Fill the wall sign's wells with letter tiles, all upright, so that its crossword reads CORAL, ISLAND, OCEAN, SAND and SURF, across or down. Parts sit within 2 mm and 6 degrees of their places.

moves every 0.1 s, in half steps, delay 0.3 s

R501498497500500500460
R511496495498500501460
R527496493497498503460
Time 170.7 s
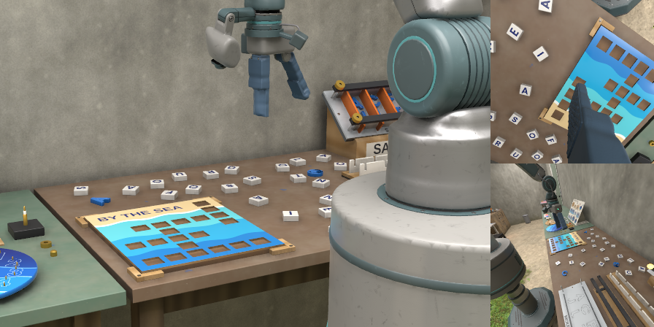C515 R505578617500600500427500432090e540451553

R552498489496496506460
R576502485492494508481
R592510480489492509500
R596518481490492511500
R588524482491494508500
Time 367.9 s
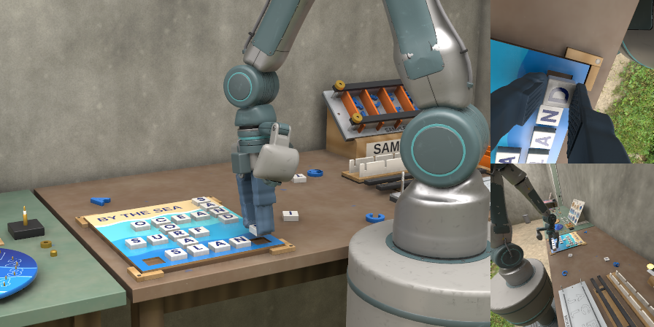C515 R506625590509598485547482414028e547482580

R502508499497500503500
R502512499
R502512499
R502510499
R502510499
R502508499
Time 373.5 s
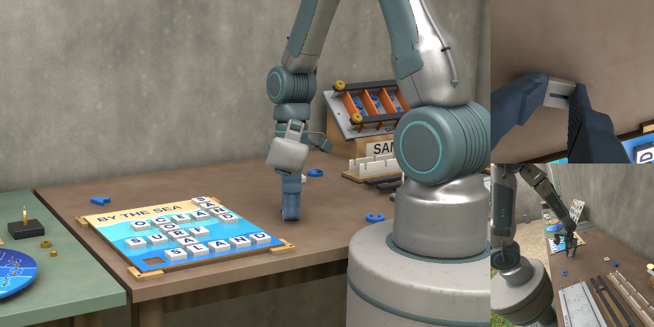C515 R519630628501598482504482402028e551486599

R453474446500488500500
R440476432500486500500
R434478428498486501500
R433484424498484501500
R432490423499484503500
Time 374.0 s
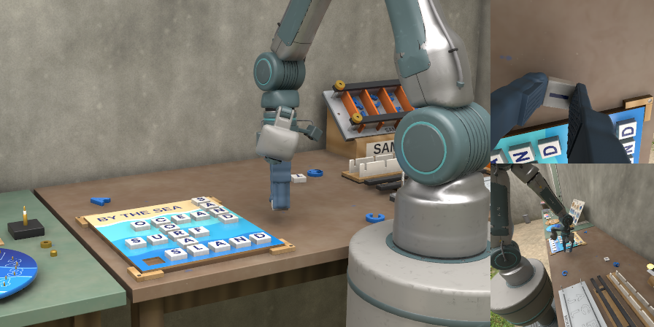C515 R511623619502599483510483402028e550483590

R430494423499484503500
R430496423498484501500
R429500422498484501500
R429502422496484502500
R430504423496484502500
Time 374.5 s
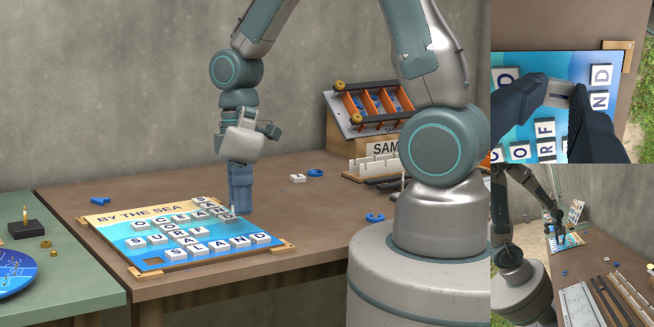C515 R492620599505599484525484405028e543484582

R431506425499484503500
R434508428499484503500
R439510433498486501500
R448514444498490501500
R460514456499492503500
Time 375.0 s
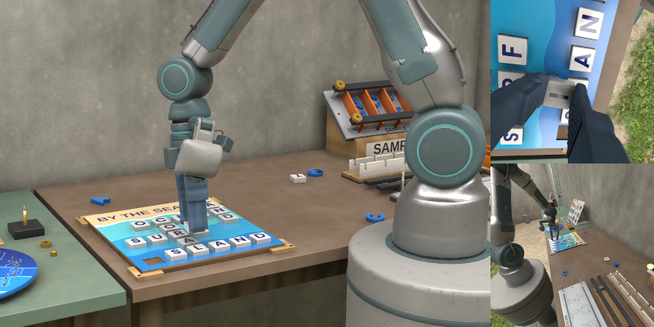C515 R473622578508599485539483409028e530489575

R475510472499494503500
R488504483498496501500
R495500493
hold
hold
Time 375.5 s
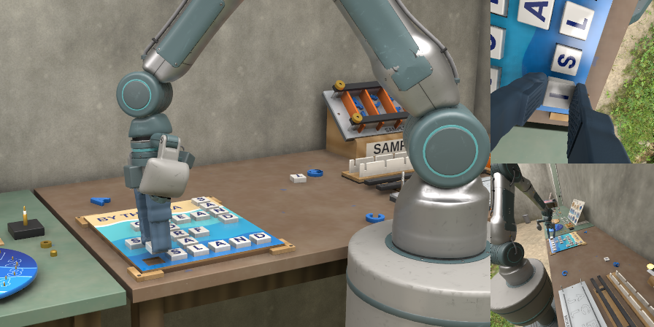C515 R461625566509599485547483413028e522493571

hold
hold
R504504498498500501500
R504508498
R503510501
R503510501
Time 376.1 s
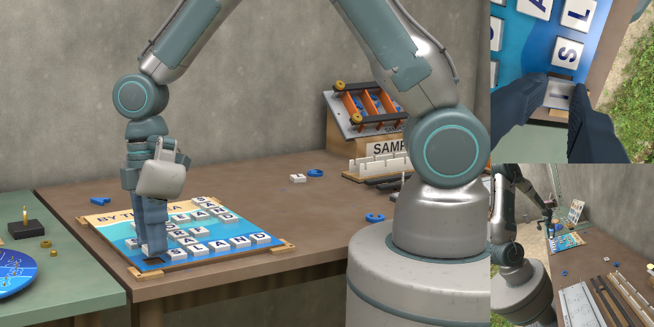C515 R461626566509598484547482414028e521494571

R502510499
R502508499
R502506499
R503504501
hold
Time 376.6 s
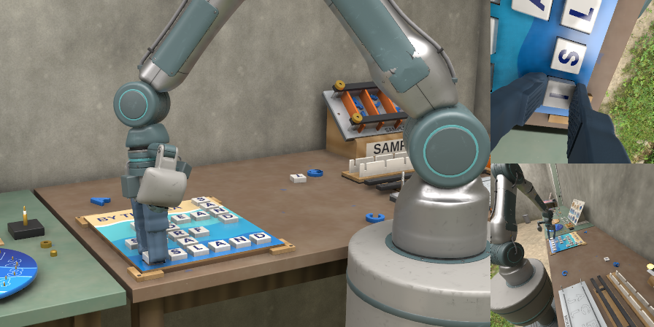C515 R461629566508598484547482414028e519495571

hold
hold
R502498499500500500510
R502498499500500500504
hold
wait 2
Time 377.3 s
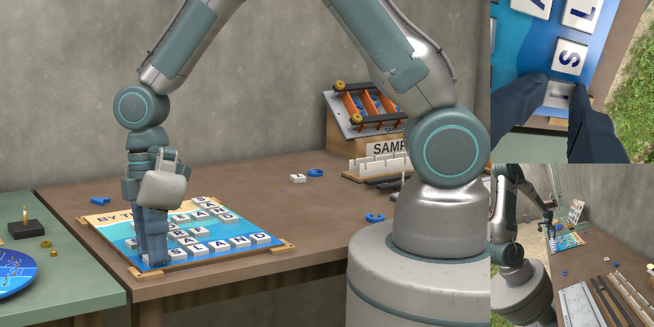C515 R461630566509598484547482414029e519496571

hold
R503484501
R502470499
R504462494
R503458486
R503442477
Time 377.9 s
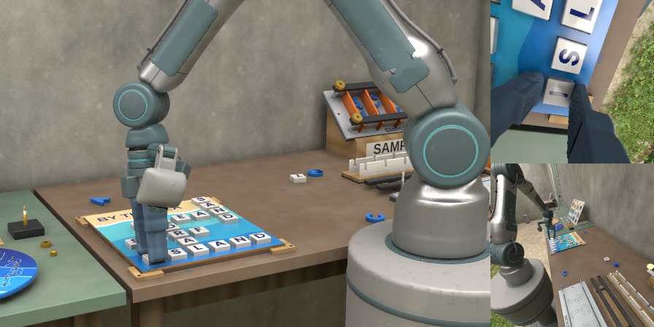C515 R461627566508598484547482414032e520494571

R503422471500500500540
R503410466500500500540
R502410464500498500540
R502420469502500499539
R502434473
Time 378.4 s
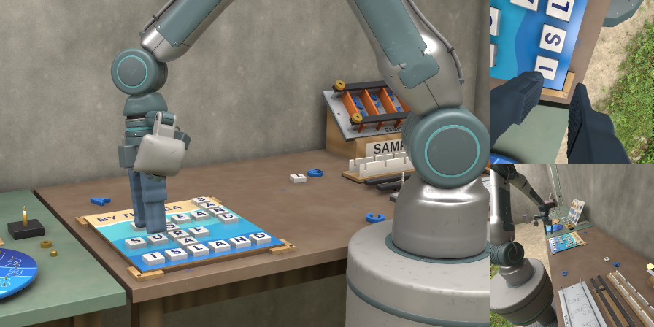C515 R461610559508598484547482414046e531488567

R501456482500500500500
R501476491
R503488497
hold
hold
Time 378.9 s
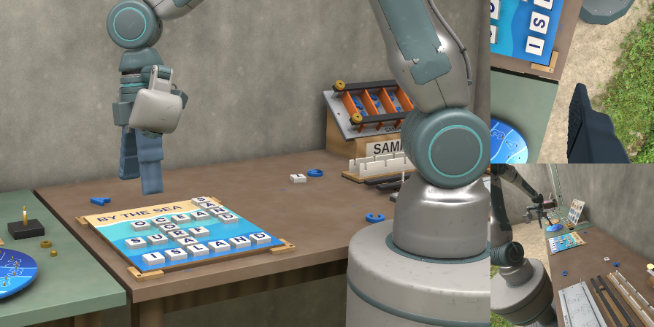C515 R461595553508599485547483413085e538485565

hold
hold
hold
hold
hold
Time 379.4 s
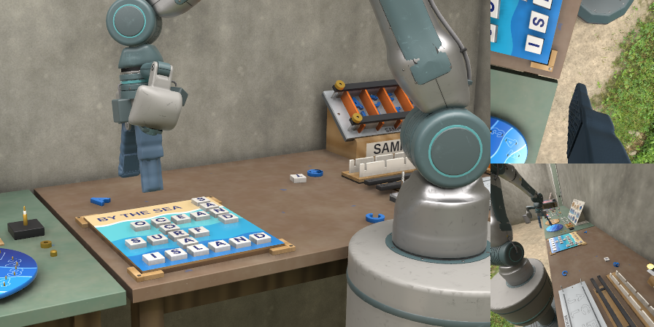C515 R461595553508599485547483414085e538484565

hold
hold
hold
hold
hold
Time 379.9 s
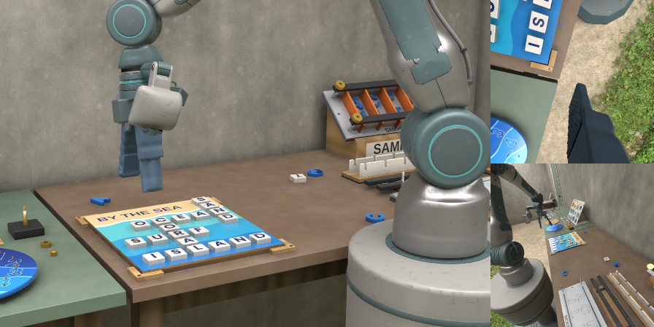C515 R461595553508599485547483414085e538484565

done
